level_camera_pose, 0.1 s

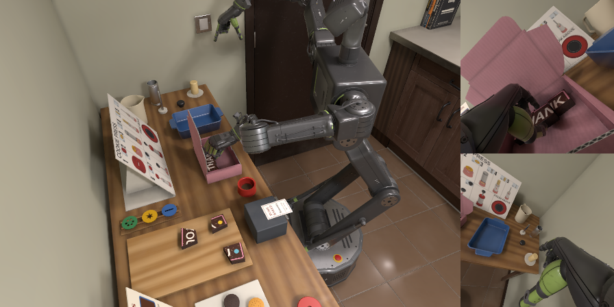R -43 592 1397, 0 100 0, -100 0 -2, 72, tips 15 -12 123, 15 106 124, 6 43 74, -10 40 66, -21 39 60. L -134 907 956, -44 88 -16, 83 47 29, 19, tips 15 -23 124, 15 -70 125, 6 -44 72, -10 -40 64, -21 -40 58. Base. Camera 942, -4 68 73, 100 6 0
R489648599500600500400500498072t500500500i500500500m500500500r500500500l500500500 L466727489456588484583547529019t500500500i500500500m500500500r500500500l500500500 B500500500

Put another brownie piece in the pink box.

L465727489456588484583547529016t500498500i500502500m500500497r500500498l500500498
